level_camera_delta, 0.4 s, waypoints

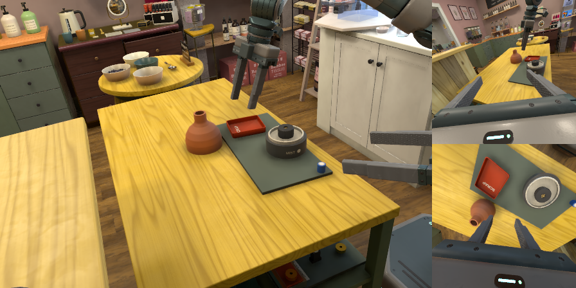R 33 402 916, -31 95 -9, 60 13 -79, 63. L 236 369 546, -76 23 61, 64 9 76, 128. Camera 568, -6 51 86, 99 12 0

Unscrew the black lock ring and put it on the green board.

R544507485478599478500 L500500500
